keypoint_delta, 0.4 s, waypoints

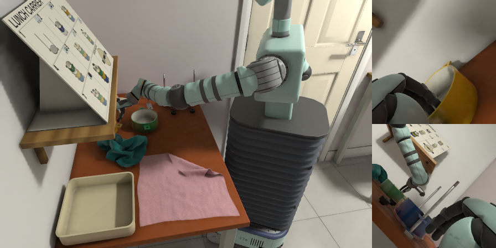R 169 711 1259, -69 70 -20, -67 -72 -19, 22, tips 13 22 105, 18 56 106, 4 56 105. L -324 711 993, -29 94 -18, 81 34 48, 21, tips 13 -23 104, 18 -56 105, 3 -56 106. Base. Camera 753, 1 59 80, 100 -1 0

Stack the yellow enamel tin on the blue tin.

R500500500497497499503503501t500500500i499500499m500500500 L500512500496498498504502502t500497500i500503500m500504500 B500500500
